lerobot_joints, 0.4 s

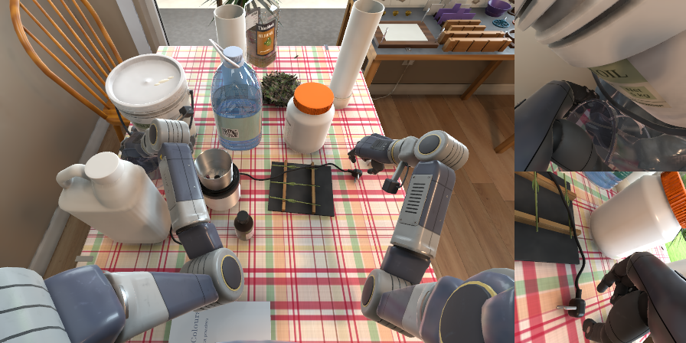R joints 30 19 -6 93 32 -85 -69, 502 -302 65, 18 -17 -97, 70 72 0, 24, tips 15 20 124, 15 74 125, 6 43 74, -10 40 66, -21 40 59. L joints -47 34 63 87 -64 -70 48, 524 311 70, 7 14 -99, -42 -89 -16, 96, tips 15 15 122, 21 -107 124, 4 -105 125, -12 -104 122, -28 -101 104. Torso joints 559. Base. Head 0 57. Camera 103 -1 656, 54 0 -84, 0 -100 0
{"right_j1.pos": 30.3, "right_j2.pos": 18.6, "right_j3.pos": -6.3, "right_j4.pos": 93.5, "right_j5.pos": 32.1, "right_j6.pos": -85.3, "right_j7.pos": -69.3, "right_grip.pos": 25, "right_thumb_x.pos": 15.1, "right_thumb_y.pos": 19.7, "right_thumb_z.pos": 123.8, "right_index_x.pos": 15.2, "right_index_y.pos": 74.2, "right_index_z.pos": 125.4, "right_middle_x.pos": 6.2, "right_middle_y.pos": 43.3, "right_middle_z.pos": 73.9, "right_ring_x.pos": -9.9, "right_ring_y.pos": 40.1, "right_ring_z.pos": 65.9, "right_little_x.pos": -21.0, "right_little_y.pos": 39.5, "right_little_z.pos": 59.1, "left_j1.pos": -46.6, "left_j2.pos": 33.9, "left_j3.pos": 63.1, "left_j4.pos": 87.5, "left_j5.pos": -63.9, "left_j6.pos": -69.8, "left_j7.pos": 48.1, "left_grip.pos": 100, "left_thumb_x.pos": 15.2, "left_thumb_y.pos": 15.3, "left_thumb_z.pos": 121.8, "left_index_x.pos": 21.2, "left_index_y.pos": -107.4, "left_index_z.pos": 123.6, "left_middle_x.pos": 3.9, "left_middle_y.pos": -104.9, "left_middle_z.pos": 125.2, "left_ring_x.pos": -12.3, "left_ring_y.pos": -103.9, "left_ring_z.pos": 121.7, "left_little_x.pos": -27.7, "left_little_y.pos": -100.7, "left_little_z.pos": 104.3, "t1.pos": 559.1, "forward.pos": 0.0, "left.pos": 0.0, "turn_left.pos": 0.0, "pan.pos": 0.1, "tilt.pos": 57.4}

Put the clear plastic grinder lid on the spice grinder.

{"right_j1.pos": 30.3, "right_j2.pos": 18.6, "right_j3.pos": -6.3, "right_j4.pos": 93.5, "right_j5.pos": 32.1, "right_j6.pos": -85.3, "right_j7.pos": -69.3, "right_grip.pos": 25, "right_thumb_x.pos": 15.2, "right_thumb_y.pos": 19.8, "right_thumb_z.pos": 123.8, "right_index_x.pos": 15.2, "right_index_y.pos": 74.7, "right_index_z.pos": 125.3, "right_middle_x.pos": 6.2, "right_middle_y.pos": 43.4, "right_middle_z.pos": 74.1, "right_ring_x.pos": -9.9, "right_ring_y.pos": 40.0, "right_ring_z.pos": 65.9, "right_little_x.pos": -20.7, "right_little_y.pos": 39.6, "right_little_z.pos": 59.1, "left_j1.pos": -46.5, "left_j2.pos": 33.9, "left_j3.pos": 63.1, "left_j4.pos": 87.4, "left_j5.pos": -63.8, "left_j6.pos": -69.8, "left_j7.pos": 48.0, "left_grip.pos": 100, "left_thumb_x.pos": 15.2, "left_thumb_y.pos": 14.5, "left_thumb_z.pos": 121.0, "left_index_x.pos": 21.1, "left_index_y.pos": -106.3, "left_index_z.pos": 123.9, "left_middle_x.pos": 3.9, "left_middle_y.pos": -98.1, "left_middle_z.pos": 125.1, "left_ring_x.pos": -12.3, "left_ring_y.pos": -97.7, "left_ring_z.pos": 121.7, "left_little_x.pos": -28.0, "left_little_y.pos": -98.5, "left_little_z.pos": 105.6, "t1.pos": 559.1, "forward.pos": 0.0, "left.pos": 0.0, "turn_left.pos": 0.0, "pan.pos": -0.1, "tilt.pos": 57.3}
